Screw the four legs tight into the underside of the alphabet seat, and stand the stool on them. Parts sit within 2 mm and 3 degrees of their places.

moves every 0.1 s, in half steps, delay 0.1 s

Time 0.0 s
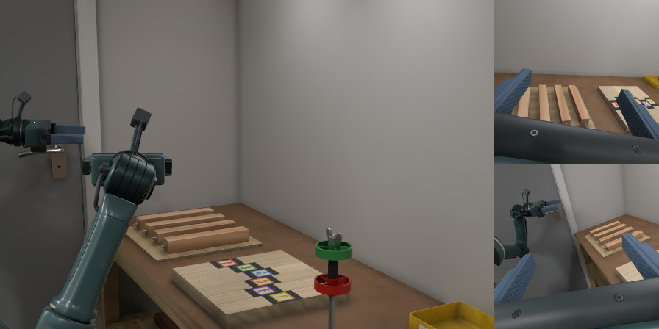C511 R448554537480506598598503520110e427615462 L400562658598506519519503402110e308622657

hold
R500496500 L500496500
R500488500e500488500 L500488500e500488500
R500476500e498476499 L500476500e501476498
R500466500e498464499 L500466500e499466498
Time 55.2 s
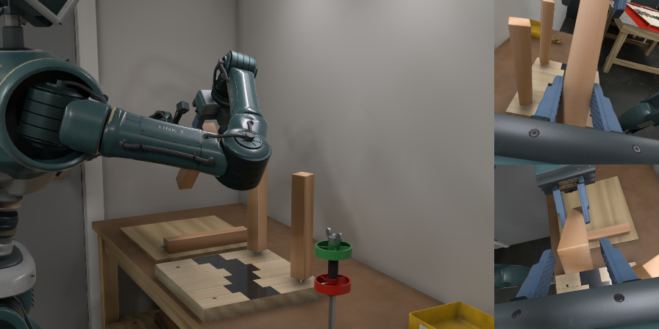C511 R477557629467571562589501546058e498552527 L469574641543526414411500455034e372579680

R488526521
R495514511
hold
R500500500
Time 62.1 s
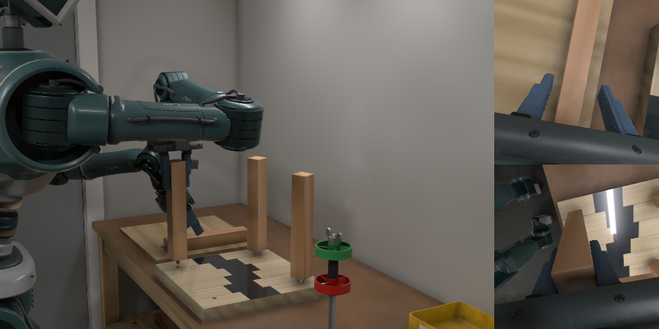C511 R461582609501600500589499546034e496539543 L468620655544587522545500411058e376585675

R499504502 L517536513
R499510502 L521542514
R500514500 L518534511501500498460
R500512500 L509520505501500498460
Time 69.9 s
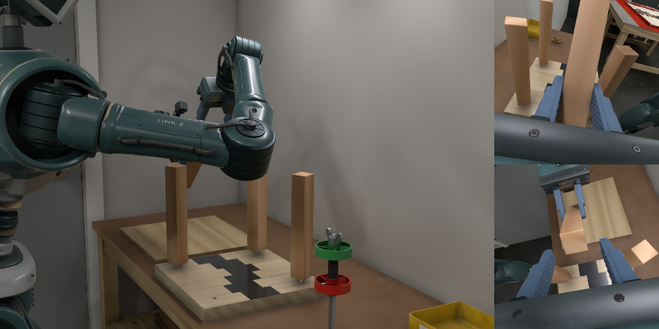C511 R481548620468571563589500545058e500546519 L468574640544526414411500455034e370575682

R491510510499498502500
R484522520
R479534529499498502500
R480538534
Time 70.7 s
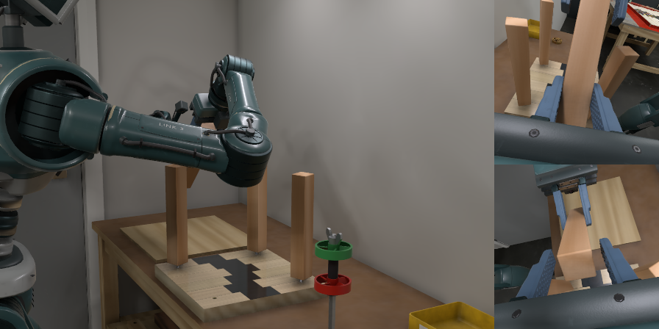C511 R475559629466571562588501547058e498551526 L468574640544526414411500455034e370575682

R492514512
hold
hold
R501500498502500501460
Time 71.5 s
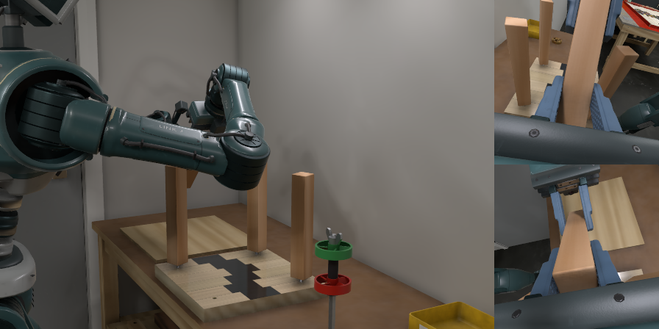C511 R474562632466570562588501547035e497552528 L468574640544526414411500455034e370575682

hold
L500500500500500500524
hold
hold
hold
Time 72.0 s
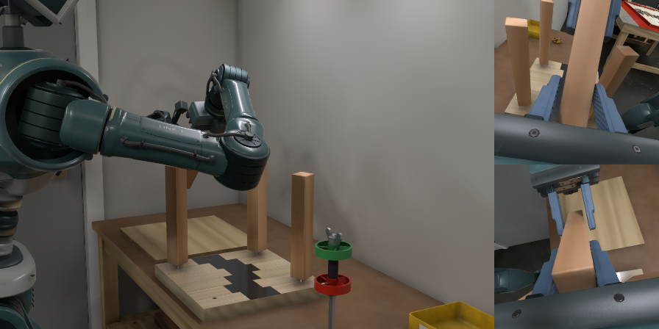C511 R473562632466571562588501547034e497552528 L468574640544526414411500455046e370575682

hold
hold
R501498498 L498500501
R501500496496500499500 L492496512
R504504493491500495500 L486492525503500503500
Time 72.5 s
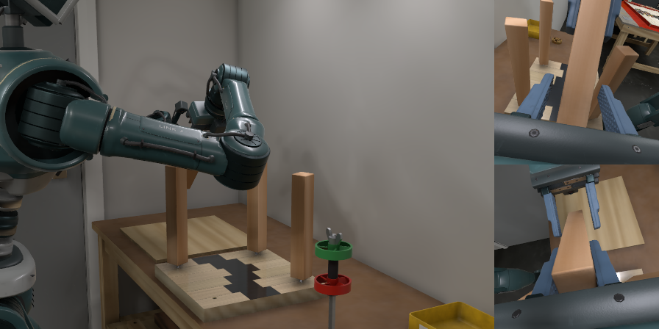C511 R473562632466571562588501547034e497552528 L468574640544526414411500455058e370575682

R508510488484502489500 L480486542507498506500
R512516481477502485500 L476482553510496507500
R517518471471500483500 L485478544513494512500
R521520462470500483500 L501476525518492516500
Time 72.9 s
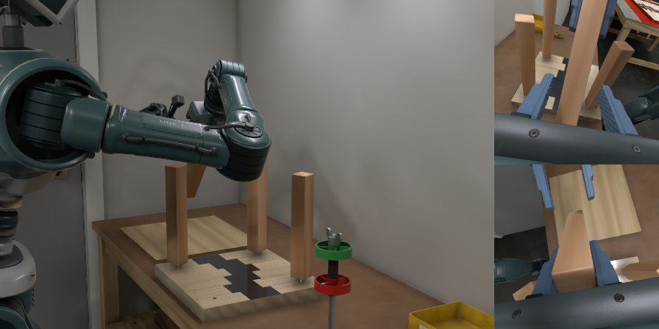C511 R475565629472580554589500546034e498548530 L464572648544532416412499453058e366571685

R533522451470502483500 L520478504525492520500
R542524439470502483500 L532476489529492523500
R549524431469500485500 L537476481528490525500
R548526427469500485500 L534476483529490523500
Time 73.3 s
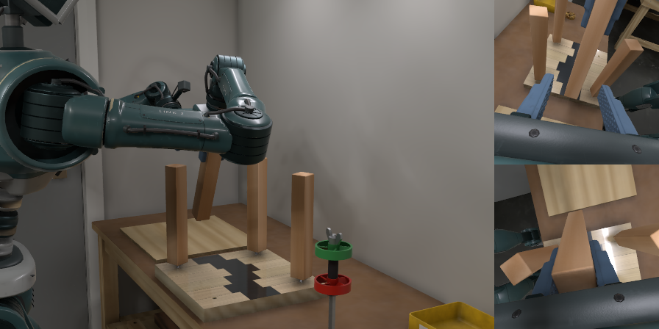C511 R481569620483593534589500545034e499542530 L467567650543551426415496448058e372563689

R545524423471500485500 L534476483529490523500
R537524421473500486500 L535476481529490523500
R520518416479500488500 L537478481528490525500
R496514412484498491500 L539482480526490524500
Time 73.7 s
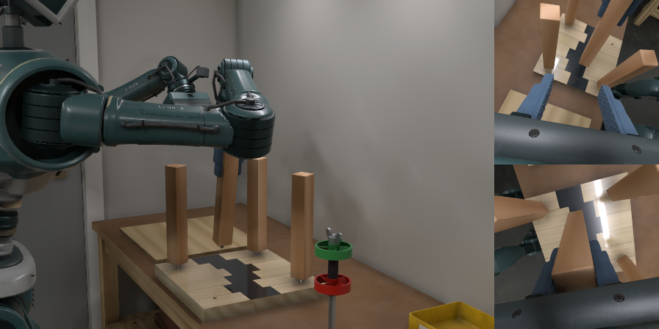C511 R490575603493599513589500545034e500538523 L474562646537573443420494441058e387556690

R477510408489500495500 L544492477529490523500
R465508405492500498500 L550504473529490523500
R461506403494500498500 L554510470529490523500
R461506403496500499500 L555514468529492523500
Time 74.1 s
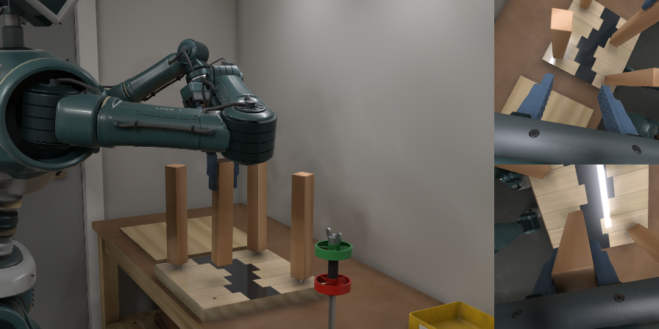C511 R487578584499600504589499545034e501539510 L484560641527589462425494434058e406548685

R463508410496500499500 L555514468528492525500e589454445
R466508422496500499500 L554514470529490523500e581438442
R476508445496500501500 L554512472529490521500e575436436
R487506467 L549510475525492520500e566440430
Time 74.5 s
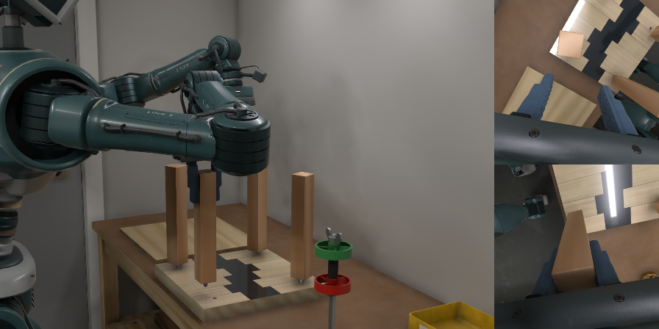C511 R479580565500600501589499546034e498539493 L495563634512598484431497428058e425538674

L539506480518494516500
R499500498 L524504488512496510500
L512504495507498504500
hold
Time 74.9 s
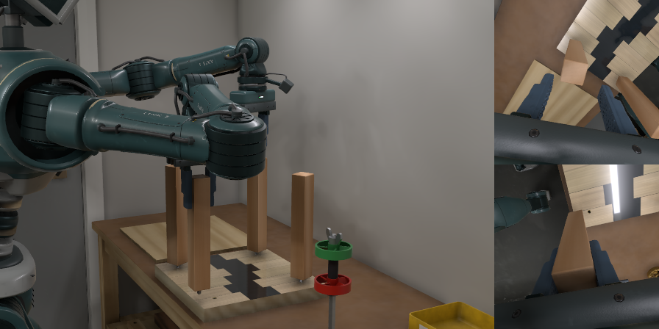C511 R478581561500600500589500546034e496540490 L503565630501600498434500424058e436529661

hold
hold
hold
hold
R500498500
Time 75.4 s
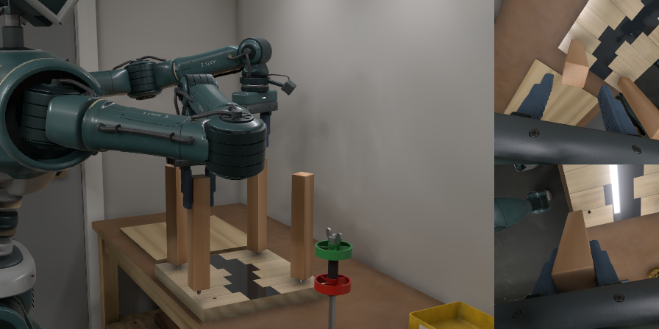C511 R477581561500600500589500546034e496540490 L504565630501600500435501424058e437529660

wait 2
R507500504 L502516501
R514502508501500498500 L504532499
R523506513 L504546499
R529508515 L504554499
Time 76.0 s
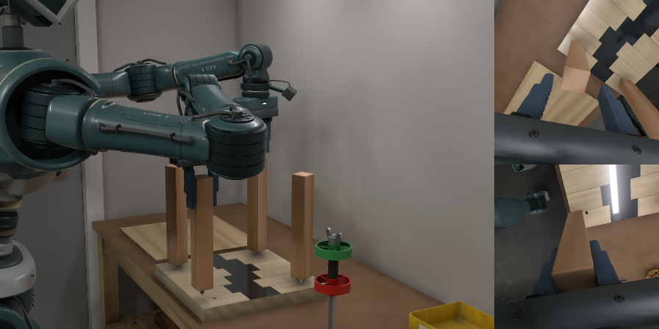C511 R479581562500600500589500546034e496540490 L505569629501600500435501424058e437530660

R527506514 L504560501
R519504512501500498500 L501558502
L499550502
L499540502
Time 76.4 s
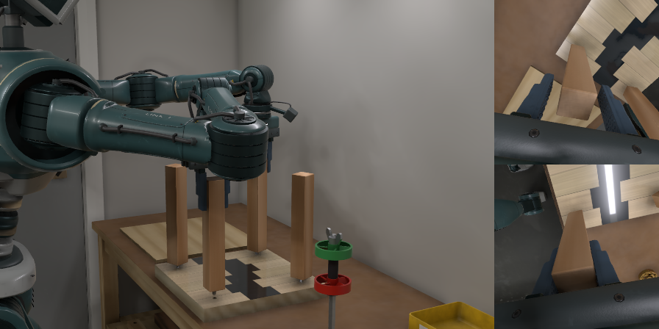C511 R484582565501600500589499546034e497541492 L505580629501600500435500424058e436536660

R500498500 L500522500
hold
hold
hold
R500500500 L500498500500456500500
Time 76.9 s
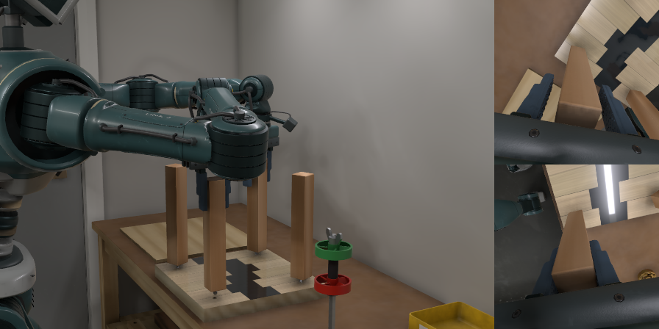C511 R485582565501600500589499546034e497541492 L505585630501600500435501424058e436539660

R498504499 L500498500500412500500
R498510499 L500500500500394500500
R498514499 L500500500500392500500
R500512500 L500500500500392500500
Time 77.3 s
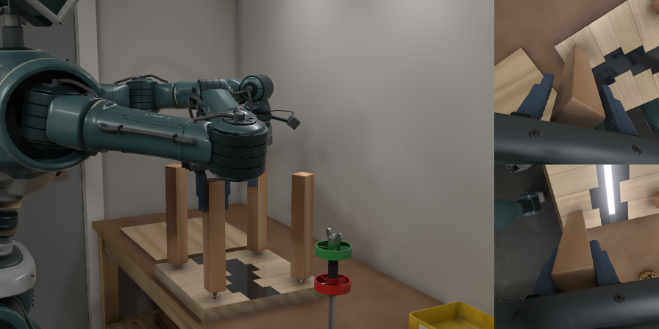C511 R484584565501600500589499546034e497541492 L505585630501600500479500402058e436539660

R500508500500494500500 L500500500500392500500
R500506500500462500500 L498500499500392500500
R500506500500428500500 L500502500500400500500
R502506501499412502500 L500502500500436500500
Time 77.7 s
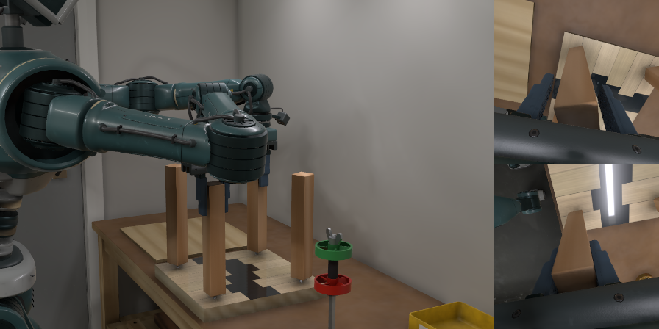C511 R484585565501600500584499555034e497542492 L505585630501600500554500416058e436540660

R502504501499408502500 L500500500500474500500
R500504500499408502500
R500504500500420500500 L502500501
R500504500500484500500
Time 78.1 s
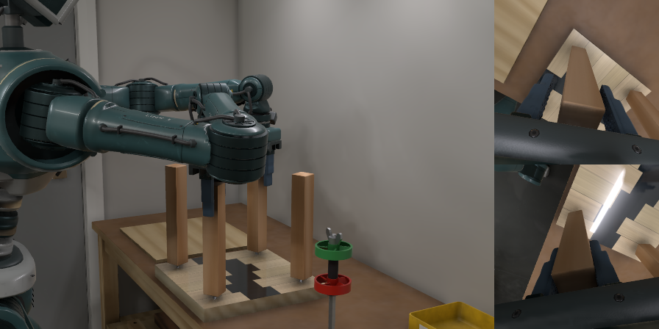C511 R485585565501600500534499594034e497542492 L505585630501600501576500435058e436541660

R500504500500554500500e501494498
R500504500500592500500
R498506499500600500500
R498506499500602500500
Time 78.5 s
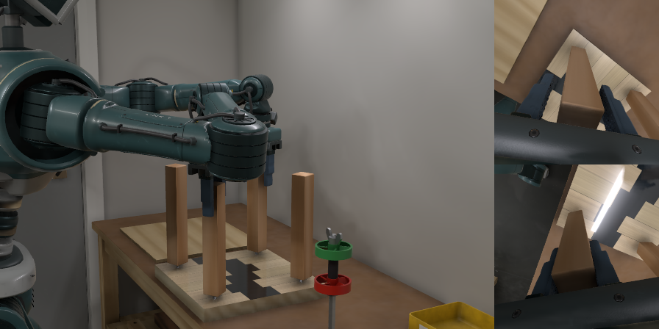C511 R484585565501600500552499585034e497541492 L505585630501600501576500435058e436541660

R498506499502602499500
R500506500502602499500 L500500500
R500506500502602501500
R500506500502602501500
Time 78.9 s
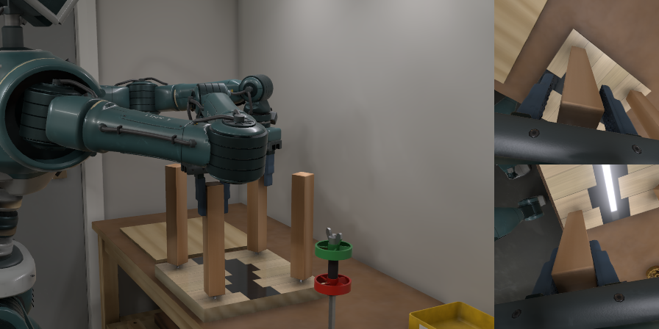C511 R484585565501600500596499529034e497542492 L505585630501600501576500435058e436541660

R498506499502600499500
R498506499502600499500
R500504500501596498500e501500498
R502498501500562500500
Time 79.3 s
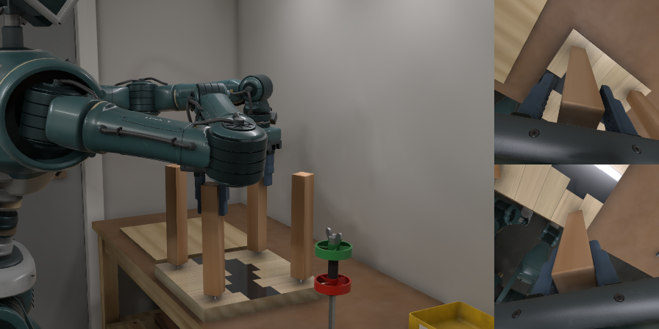C511 R484585565502600501591499459034e497543492 L505585630501600501576500435058e436541660

R502492501500524500500
R500490500
hold
hold
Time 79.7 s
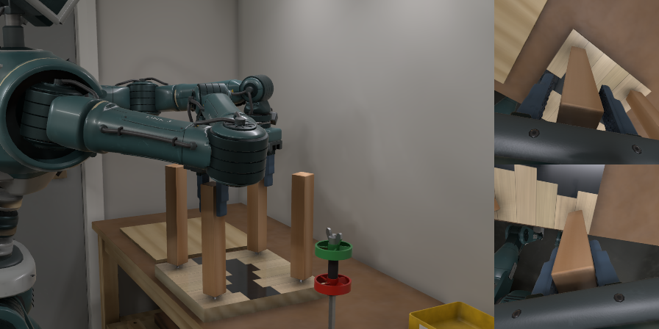C511 R484585565501600501576500436034e497543492 L505585630501600501576500435058e436541660

hold
R500494500500500500504
R500498500500504500500 L498500499500508500472
R500498500501518498500 L498500499500542500500
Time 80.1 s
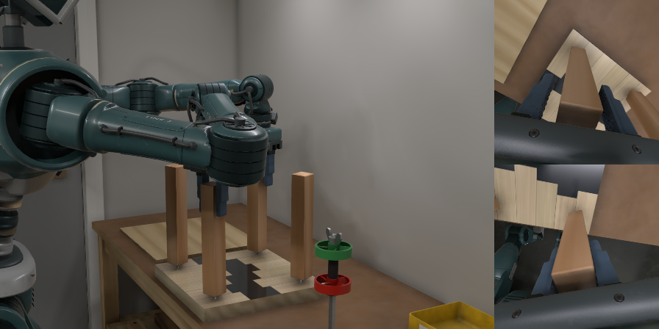C511 R484585565501600501576500435034e497543492 L505585630501600501576500435058e436541660

R499498502501532498500 L500500500500580500500
R500498500501540498500 L500500500500600500500
R500498500500542500500 L500500500500604500500
R500498500500542500500 L500500500500604500500
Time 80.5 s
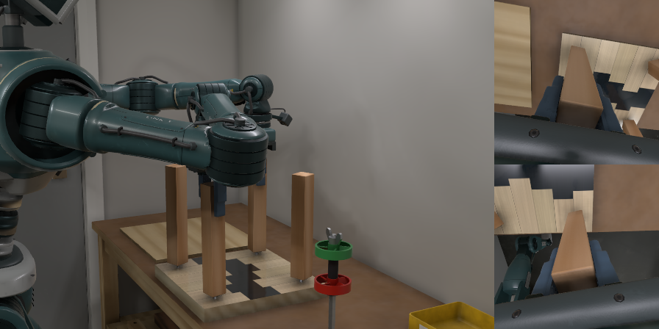C511 R484585565501600501559500419034e497543492 L505585629501600500528500404034e436540660

R500496500501540498500 L500500500502604501500
R500496500501540498500 L500500500500606500494
R500496500500540500500 L500500500500606500500
R500496500500542500500 L500500500500604500500
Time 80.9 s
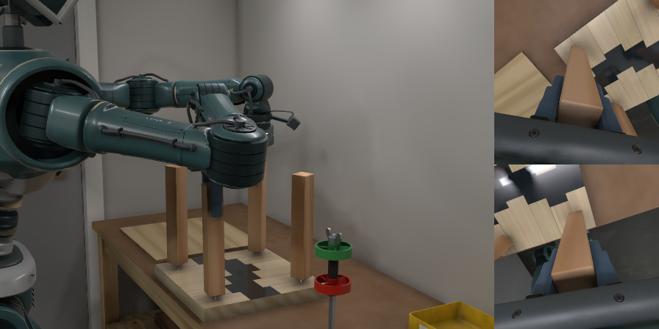C511 R484585565501600501533500405034e497543492 L505585630501600500454501411034e436538660

R500496500501542498500 L500500500500604500500
R500496500501540498500 L500500500500604500500
R500496500500540500500e501496496 L498500499500604500500
R500496500500542500500 L498500499500604500500
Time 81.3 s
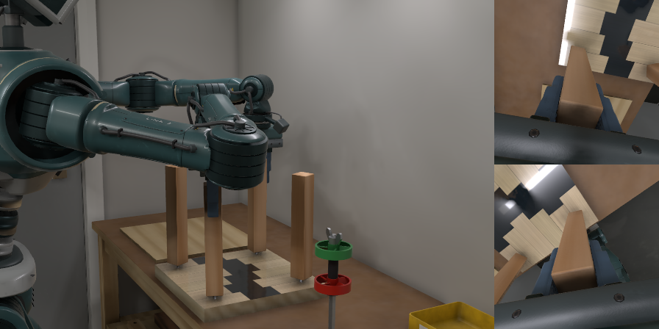C511 R484585565501600500503500400034e497544492 L505585630501600500406501467034e436537660

R500496500501542498500 L500500500499606502500
R500496500501540498500 L500500500499606502500
R500496500500540500500 L498500499502604501500
R500496500500542500500 L498500499500604500500
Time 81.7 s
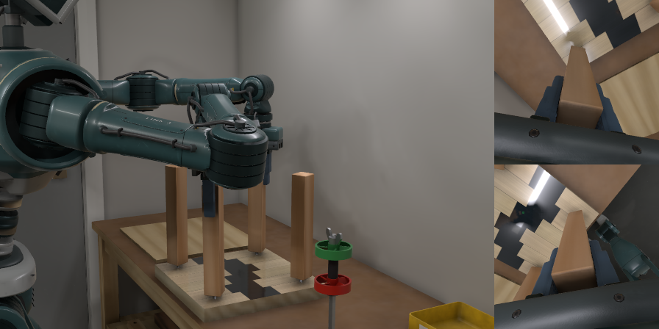C511 R484585565501600501477501403034e497544492 L506585630500600500405500532034e436536660

R498496499501542498500 L499500502499604502500
R498496499501540498500 L500500500501604502500
R500496500500530500524 L498500499502590501524
R500496500500478500500 L498500499502518501500e501508498
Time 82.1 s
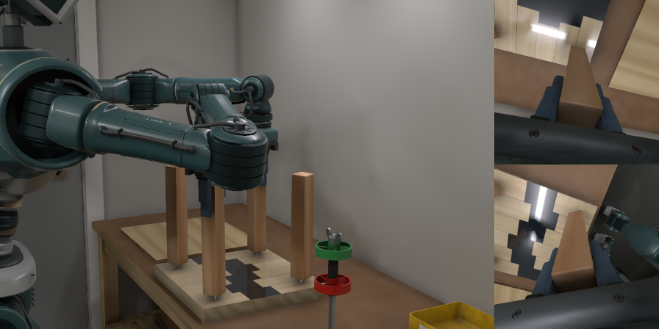C511 R484585565502600501446501416034e496544492 L506585629500600501461500592034e436536660

R500498500498422499500 L498500501500438500500
R500502500498394499500e502490501 L500502500500396500500
R500502500498388499500 L502500501500388500500
R501500498498388501500 L501498498500388500500
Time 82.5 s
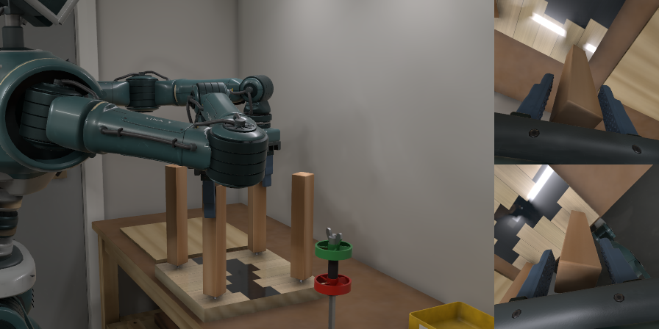C511 R484585565502600501497501400058e497543492 L505586630500600501427500568058e436537660

R500500500498388501500 L500498500500388500500
R500500500500388500500 L500500500500386500500
R500500500500386500500 L500502500500386500500
R500500500498388499500 L500500500501388498500
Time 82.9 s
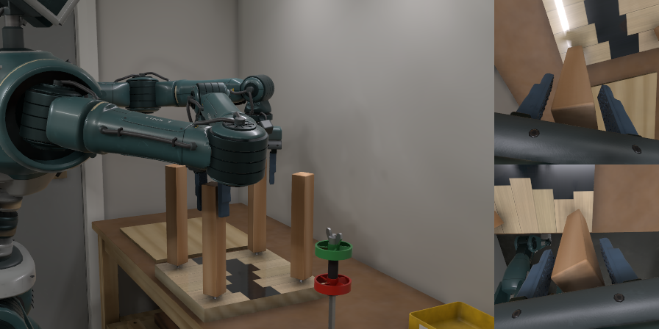C511 R484585565502600501571499430058e497543492 L505585630500600501400500492058e436538660

R500500500498388499500 L500500500501388498500
R500500500498388499500e501492498 L500500500501388498500
R500500500498388501500 L500500500498388499500
R500500500498388501500 L500500500498388499500
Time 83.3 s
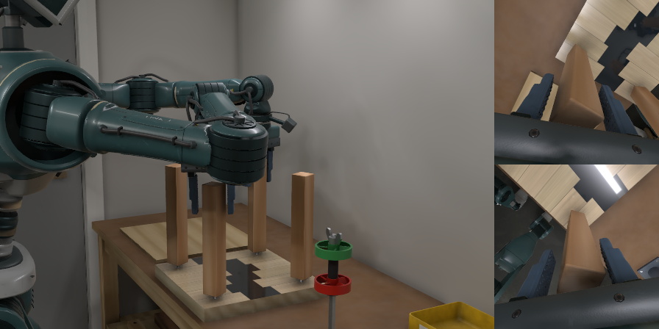C511 R484585565502600501600498504058e497542492 L505585629501600501437501422058e436539660

R500500500498388499500 L499502502500386500500
R500500500500386500500 L500500500500388500500
R500500500499386502500 L500498500500388500500
R500500500498388501500 L500500500500388500500
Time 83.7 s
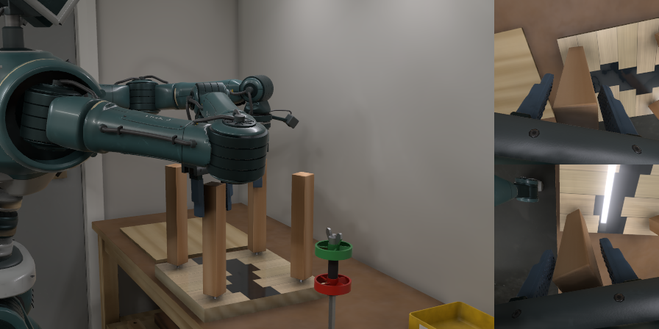C511 R484585565502600501565498576058e497542492 L505585630501600500513500401058e436540660

R500500500498388499500e501494498 L500502500500388500500
R500500500498388499500 L498500499500388500500
R500500500498388499500 L498500499502388501500
R500500500498388499500 L500500500502388501500
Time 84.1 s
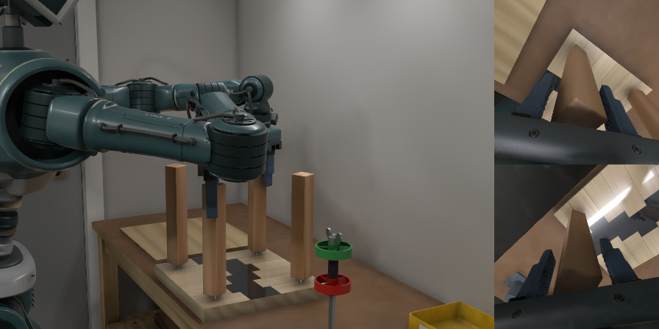C511 R484585565502600501490499599058e497541491 L505585630501600501581500442058e436541660

R500500500498388499500 L500500500500386500500e502516494
R500500500498388499500 L500500500500386500500
R500500500499402502472 L500500500500402500472
R500500500500478500500 L500500500500478500500
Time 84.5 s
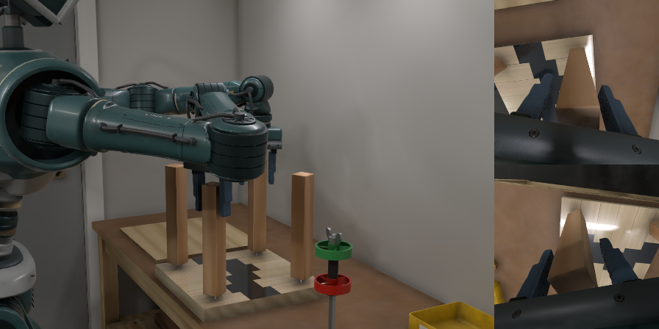C511 R484585565502600501421501562058e497541491 L505585630500600501598500519058e436543659

R500500500500560500500e501494502 L500500500500562500500
R500500500502604501500 L500500500500604500500
R500500500502612501500 L500500500500612500500
R500500500502612501500 L498500499500614500500
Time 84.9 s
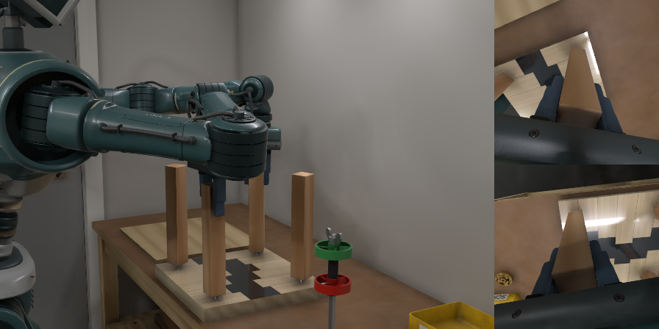C511 R484585565502600501452500588034e497540491 L505585630501600501598499478034e436543659

R500500500502612501500 L498500499499614502500
R500500500502614501494 L500500500499612502494
R500500500502614499500 L500500500501612502500
R499500502502612499500 L498500499501612502500
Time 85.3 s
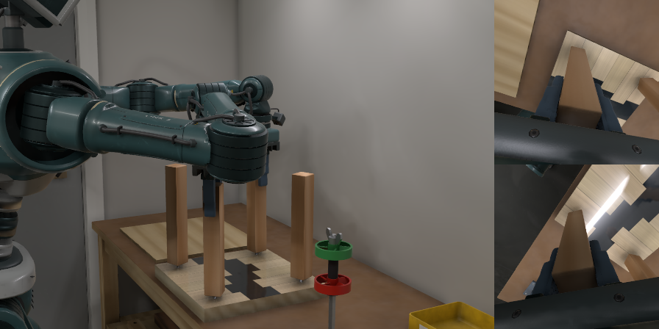C511 R484585565502600501532499595034e497541491 L505586630501600501551500414034e436541660

R499500502502612501500e500498500 L498500501499612502500
R500500500502612501500 L498500501499612502500
R500500500502612499500 L498500499499612502500
R500500500502612499500 L500500500501612502500
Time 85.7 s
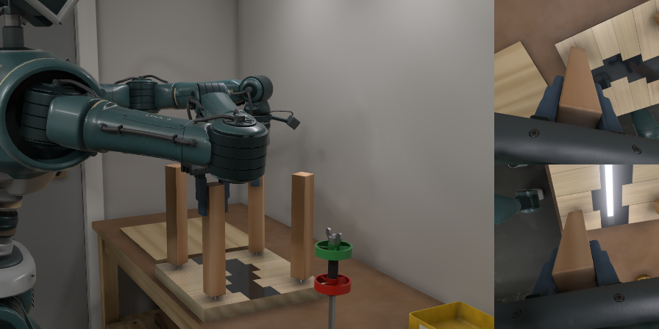C511 R484585565502600500591498542034e497542492 L505586630501600500472500404034e436539660

R500500500502612499500 L500500500501614502500
R500500500502614499500 L498500501499614502500
R500500500502614499500 L498500501500612500500
R499500502502612499500e501496498 L498500499502612501500
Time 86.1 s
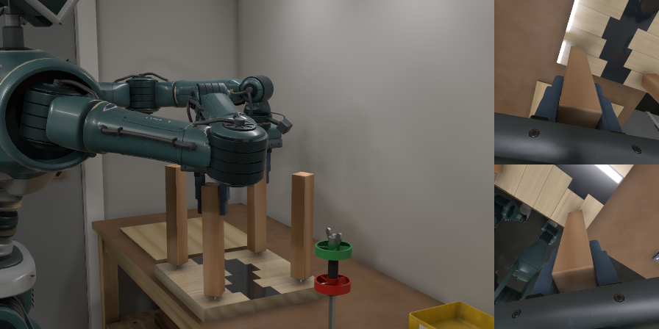C511 R484585565501600501593499462034e497543492 L505586630501600500411501455034e436538660

R499500502502612499500 L500500500501612502500
R500500500502612499500 L500500500501612502500
R500500500502612499500 L499500502499612502500
R500500500502612499500 L499500502502614501500
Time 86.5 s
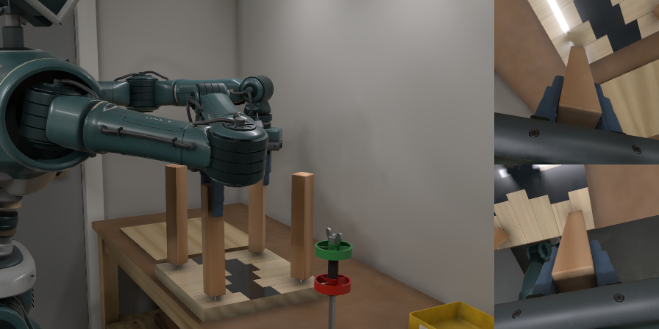C511 R484585565501600501536500407034e497543492 L505586629501600500406500534034e436537660

R502500501500614500500 L499500502502614501500
R502500501500612500500 L500500500502612501500
R500500500501604498500 L499498502501604502500
R498500499501568498500 L500498500502568501500
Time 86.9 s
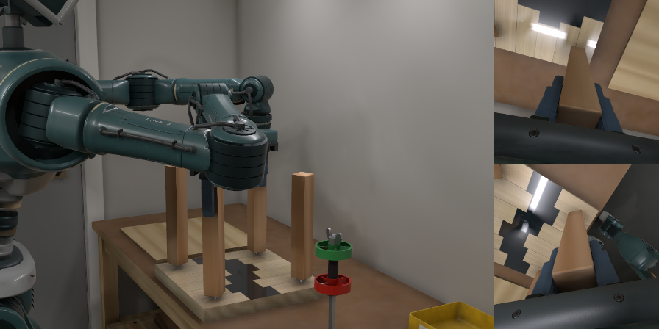C511 R484585565501600501457501410034e496544492 L505586630500600500460500592034e436536661

R500500500
hold
hold
hold
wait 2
